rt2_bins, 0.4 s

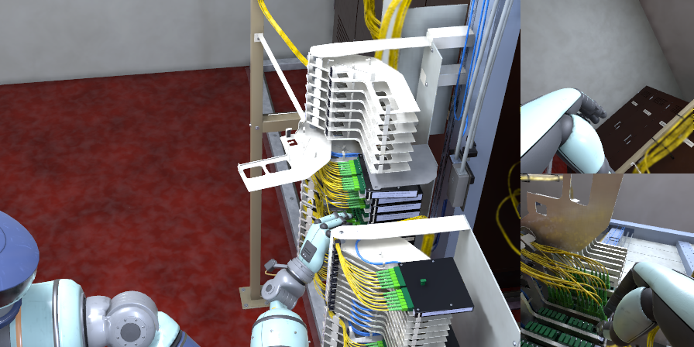R 345 -707 982, 45 -89 0, 0 0 100, 0, tips 15 37 124, 16 57 125, 7 45 63, -10 43 57. L 513 113 1167, 21 -98 5, -96 -22 -20, 96, tips 15 12 123, 21 -106 124, 4 -106 125, -13 -107 122. Camera -992 -296 2306, 75 -12 -65, -15 -99 1

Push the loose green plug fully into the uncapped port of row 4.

0 134 120 126 130 129 142 254 128 128 128 128 128 128 128 128 128 128 128 128 128 128 128 128 128 128 0 128 128 128 128 128 128 128 128 128 128 128 128
